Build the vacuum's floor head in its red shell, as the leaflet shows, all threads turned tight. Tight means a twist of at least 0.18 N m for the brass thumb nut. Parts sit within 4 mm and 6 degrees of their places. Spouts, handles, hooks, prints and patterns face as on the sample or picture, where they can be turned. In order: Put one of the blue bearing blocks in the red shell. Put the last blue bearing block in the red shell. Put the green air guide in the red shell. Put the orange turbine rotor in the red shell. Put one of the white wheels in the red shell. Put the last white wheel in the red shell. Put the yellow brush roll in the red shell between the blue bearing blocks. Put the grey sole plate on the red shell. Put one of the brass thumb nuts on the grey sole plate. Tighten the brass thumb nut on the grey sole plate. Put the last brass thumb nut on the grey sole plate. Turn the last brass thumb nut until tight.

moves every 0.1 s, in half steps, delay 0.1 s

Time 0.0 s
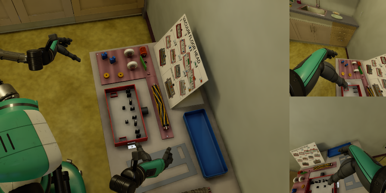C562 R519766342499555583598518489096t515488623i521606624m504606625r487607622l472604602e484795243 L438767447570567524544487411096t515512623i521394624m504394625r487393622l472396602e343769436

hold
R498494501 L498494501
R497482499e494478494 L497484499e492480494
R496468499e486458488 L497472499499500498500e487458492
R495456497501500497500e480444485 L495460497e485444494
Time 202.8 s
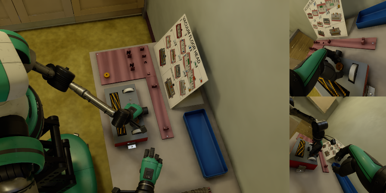C562 R518803345514577563516436575023t515528625i524566626m506566625r490541566l479539560e435778260 L505837399500600500448500415031t515477625i524431626m506431625r490460566l479461559e423793428

Lt500495500i500506500m500505500
Lt500499500i500506500
L500500500t500495499i499503499m500501499
Lt501487496i498506498m500504498r500500498l500500499
Lt502478493i498509496m500508496r500500497l500500497
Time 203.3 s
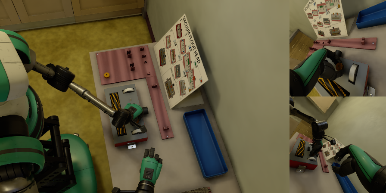C562 R518803345514577563516436575023t515528625i524566626m506566625r490541566l479539560e435778260 L505837399501600500448500415023t515474625i524436626m506435625r490460566l479461559e423793428

Lt502477492i498511496m500509496l501500497
Li498512496m500510496r500500497
Lr500500497l501499498
L500498500500502500500l500500498
L500498500500516500500t501479493r500500497l500500498
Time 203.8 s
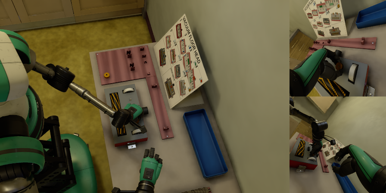C562 R518803345514577563516436575023t515528625i524566626m506566625r490541566l479539560e435778260 L505837399501600500448500415021t515471624i524436625m506435625r490460562l479461556e423793428

L503498501502530499500l500500498
L503498501501538497500r500499497l500499498
L502498499499538498500
L503498501500538500500
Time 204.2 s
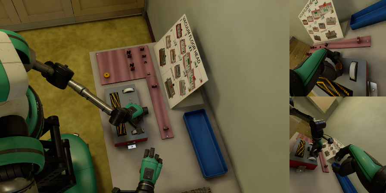C562 R518803345514577563516436575023t515528625i524566626m506566625r490541566l479539560e435778260 L505837399501600500433501426021t515472624i523436625m506436625r490460559l479460553e421794433

L503498501500540500500i499511497m500509497r499499498l500499498
L503498501499540498500e491494543
L502498499499536498500
L502496499500522500500r500498499
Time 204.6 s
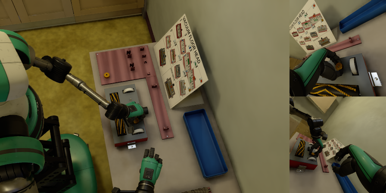C562 R518803345514577563516436575023t515528625i524566626m506566625r490541566l479539560e435778260 L505838399500600500415500448021t515472624i524437625m506436625r490458557l478459551e418794441

hold
L504498499499502498500
hold
hold
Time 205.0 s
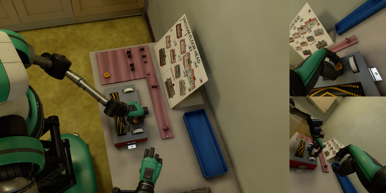C562 R518803345514577563516436575023t515528625i524566626m506566625r490541566l479539560e435778260 L505838399500600500410500457021t517473624i524437625m506437625r490457556l478459551e417793444

L504498499500512500500t498477493i498510497m500507497
L504496499500526500500
L502496499499530498500
L502496499499530498500
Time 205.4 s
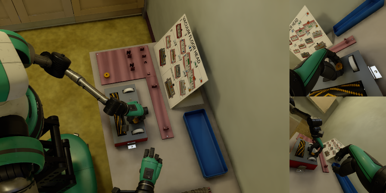C562 R518803345514577563516436575023t515528625i524566626m506566625r490541566l479539560e435778260 L505838399500600500406500465021t517473624i524437625m506436625r490457556l478459551e417793446

L502496499499530498500
L504496499500532500500
L504496499500532500500
L504496499499528498500t496477493e502484525
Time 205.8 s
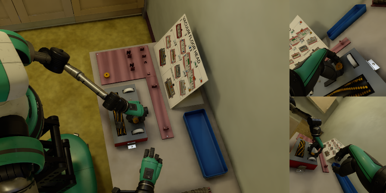C562 R518803345514577563516436575023t515528625i524566626m506566625r490541566l479539560e435778260 L505838399500600500401500486021t517473625i523436626m506436625r490457556l478459551e415791451

L502496499499518498500
hold
hold
Lt494478492
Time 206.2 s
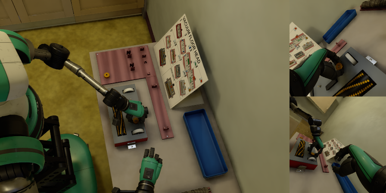C562 R518803345514577563516436575023t515528625i524566626m506566625r490541566l479539560e435778260 L505838399500600500400500499021t518472625i523436626m506437625r490457556l478459551e415789454

L504496499499504498500
L504496499499514498500
L502496499502526499500
L502496499502532499500t493478493i499510497
